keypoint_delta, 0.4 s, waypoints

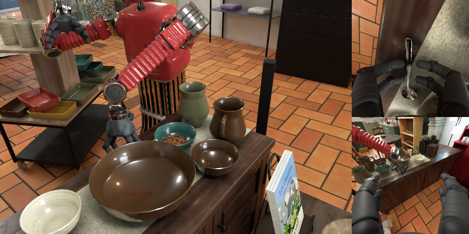R -440 295 1127, 30 40 -87, -95 1 -32, 126, tips 18 -74 147, 18 74 147, -18 74 147, -18 -74 147. L -205 613 775, 3 98 -19, 94 -9 -32, 21, tips 18 18 130, 18 -18 130, -18 -18 130, -18 18 130. Camera 619, -3 51 86, 100 5 0

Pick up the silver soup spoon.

R500500500500500500500500500 L497501499497500503505499498t500500500i500500500m500499500r500500500
